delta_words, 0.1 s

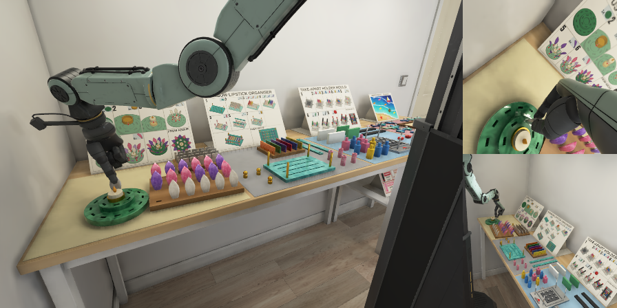R -350 281 567, 32 91 -26, -28 35 89, 0, tips 20 42 149, 23 62 150, 8 54 75, -14 52 67. Base. Camera 357, -1 36 93, 100 2 0

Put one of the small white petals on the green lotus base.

R right 0t500499499i499508501m500500500r500500500 B500500500
